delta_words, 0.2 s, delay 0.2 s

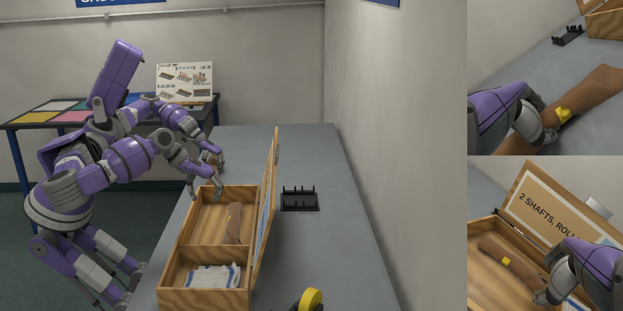R -125 594 1185, 5 100 -1, 100 -5 -1, 52, tips 15 13 124, 21 80 125, 4 80 126, -12 80 122. L -135 746 1742, -1 100 -6, -99 0 15, 28, tips 18 -22 125, 21 -66 126, 4 -63 126, -13 -60 123. Base. Camera 1628, -2 37 93, 100 6 0

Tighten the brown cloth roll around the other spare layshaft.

R left 1 near 1 close 1t500500500i500500500m500499500r500500500 L down 2 tipaway 0 close 15t500462487i499523492m500512495r501507497 B500500500
